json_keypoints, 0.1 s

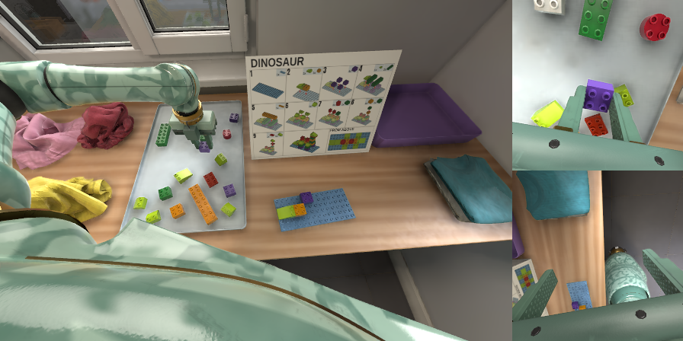R 417 -488 356, 0 0 -100, -85 -53 0, 110. L 443 283 71, 1 -1 -100, 29 -96 1, 31. Base. Camera 175 20 508, 46 15 -87, 31 -95 0
{"right": {"points": [416.6, -487.3, 476.2, 471.7, -453.1, 356.2, 361.7, -522.4, 356.3]}, "left": {"points": [442.3, 283.6, 190.7, 450.6, 258.7, 70.9, 435.8, 307.0, 70.5]}, "base": [0.0, 0.0, 0.000]}

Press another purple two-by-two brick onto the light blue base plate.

{"right": {"points": [416.8, -487.6, 475.9, 471.9, -453.3, 355.9, 361.9, -522.7, 356.0]}, "left": {"points": [439.5, 232.5, 197.1, 442.8, 221.8, 77.2, 436.6, 240.9, 77.0]}, "base": [0.1, 0.2, 0.000]}
